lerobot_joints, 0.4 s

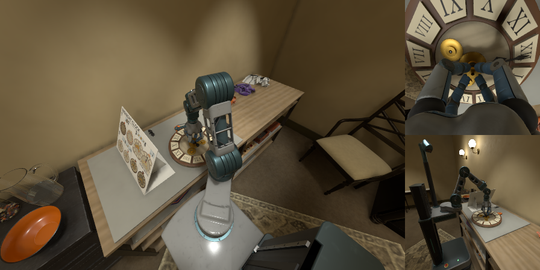R joints 52 -37 16 124 0 40 46, 468 -218 894, 0 0 -100, 47 -88 0, 19, tips 0 -18 157, 19 0 157, 0 20 157, -19 0 157. Torso joints 590. Base. Head -41 48. Camera 0 112 1566, 51 -44 -74, -65 -76 0
{"j1.pos": 52.5, "j2.pos": -36.9, "j3.pos": 15.9, "j4.pos": 123.7, "j5.pos": 0.1, "j6.pos": 40.4, "j7.pos": 46.4, "grip.pos": 12, "thumb_x.pos": 0.0, "thumb_y.pos": -18.5, "thumb_z.pos": 156.7, "index_x.pos": 18.9, "index_y.pos": 0.0, "index_z.pos": 157.1, "middle_x.pos": 0.0, "middle_y.pos": 19.6, "middle_z.pos": 156.9, "ring_x.pos": -19.2, "ring_y.pos": 0.0, "ring_z.pos": 156.9, "t1.pos": 590.5, "forward.pos": 0.0, "left.pos": 0.0, "turn_left.pos": 0.0, "pan.pos": -40.6, "tilt.pos": 48.0}

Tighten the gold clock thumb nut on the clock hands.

{"j1.pos": 47.1, "j2.pos": -29.0, "j3.pos": 14.3, "j4.pos": 125.4, "j5.pos": -0.1, "j6.pos": 40.4, "j7.pos": 98.0, "grip.pos": 3, "thumb_x.pos": 0.0, "thumb_y.pos": -4.4, "thumb_z.pos": 149.7, "index_x.pos": -3.8, "index_y.pos": 0.0, "index_z.pos": 144.9, "middle_x.pos": 1.0, "middle_y.pos": -2.5, "middle_z.pos": 144.9, "ring_x.pos": 2.2, "ring_y.pos": 0.0, "ring_z.pos": 145.1, "t1.pos": 589.8, "forward.pos": 0.0, "left.pos": 0.0, "turn_left.pos": 0.0, "pan.pos": -40.6, "tilt.pos": 48.0}
